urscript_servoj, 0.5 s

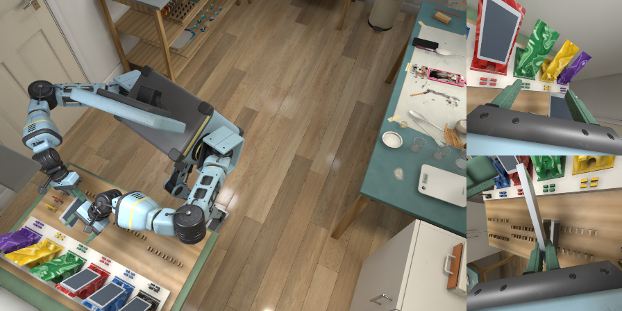R joints 138 43 -103 107 116 -60 32, 502 -104 172, 7 48 -87, 45 -79 -40, 7. L joints 140 28 -105 108 61 -52 109, 593 17 207, 67 -36 -65, 1 -87 50, 86. Torso joints 396. Base. Camera 552 723 1417, -40 -32 -86, -62 79 -1
servoj([2.4083, 0.7564, -1.7966, 1.8593, 2.0215, -1.0467, 0.5552]) # right
rq_move(238) # right
servoj([2.4389, 0.4861, -1.8336, 1.8899, 1.0722, -0.9067, 1.8945]) # left
rq_move(55) # left
set_torso([0.396])
set_base([0.000, 0.000, 0.0000])

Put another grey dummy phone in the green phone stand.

servoj([2.2316, 0.7845, -1.6403, 1.7201, 2.1809, -0.9623, 0.2011]) # right
rq_move(254) # right
servoj([2.3858, 0.5214, -1.7413, 1.9522, 1.0795, -0.7535, 1.9812]) # left
set_base([0.000, 0.000, 0.0001])
